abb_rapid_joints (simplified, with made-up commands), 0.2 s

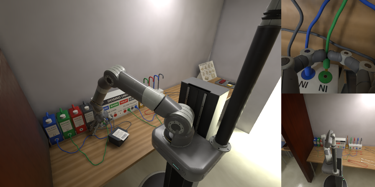R joints 65 61 -9 81 -13 42 -80, 233 -619 42, -14 -9 -99, 99 3 -14, 1, tips 0 -16 159, 30 126 155, 0 9 161, -30 125 157. Torso joints 862. Base. Camera 475 268 841, -51 -71 -48, -81 59 -1
MoveAbsJ [64.5,61.5,-8.9,80.8,-13.2,42.1,-80.0], v10, fine, tool0;
g_MoveTo 1.4;
Set_thumb [0.0,-16.0,158.5];
Set_index [30.3,126.2,155.5];
Set_middle [0.0,8.8,160.5];
Set_ring [-30.3,124.9,156.8];
Set_torso [861.5];
Set_base [0.0,0.0,0.0];

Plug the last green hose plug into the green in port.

MoveAbsJ [65.3,62.5,-8.7,77.4,-13.4,46.2,-81.1], v80, fine, tool0;
g_MoveTo 0.0;
Set_thumb [0.0,-11.5,156.0];
Set_index [30.3,126.7,155.1];
Set_middle [0.0,2.3,157.0];
Set_ring [-30.3,126.2,155.8];
